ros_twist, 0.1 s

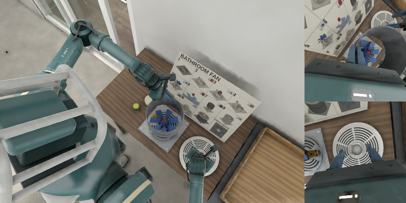R 389 -279 69, 42 7 -90, 16 -99 0, 67. L 445 -5 199, 26 -44 -86, -85 -52 1, 4. Base. Camera 155 -243 1051, 24 30 -92, 73 -68 -4

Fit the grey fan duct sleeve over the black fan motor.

right_twist: {linear: {x: 0.000, y: 0.000, z: 0.000}, angular: {x: 0.00, y: 0.00, z: 0.00}}
right_gripper: {position: 0.067}
left_twist: {linear: {x: -0.006, y: -0.001, z: -0.078}, angular: {x: 0.00, y: 0.00, z: 0.00}}
left_gripper: {position: 0.000}
cmd_vel: {linear: {x: 0.000, y: 0.000}, angular: {z: 0.00}}
